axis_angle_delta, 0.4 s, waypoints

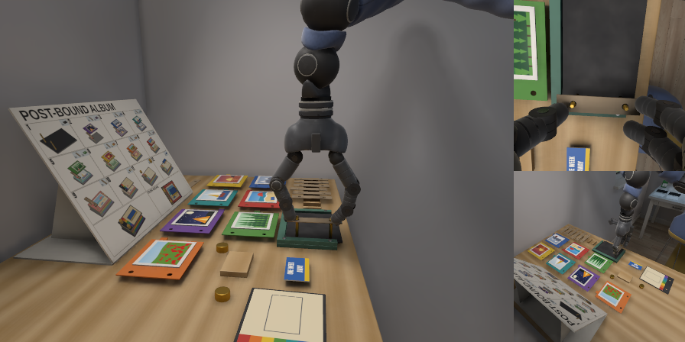R 550 -235 66, -2 0 -100, -94 -35 2, 69, tips 0 -47 176, 15 50 178, -15 39 176. Base. Camera 347 365 295, 46 -85 -23, -88 -48 -1

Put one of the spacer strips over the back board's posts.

position: 0.0 0.0 -2.2; gripper: 5.5; thumb: 0.0 0.7 -0.1; index: 0.0 -1.0 -0.1; middle: 0.0 0.0 0.0
base: 0.0 0.0 0.0
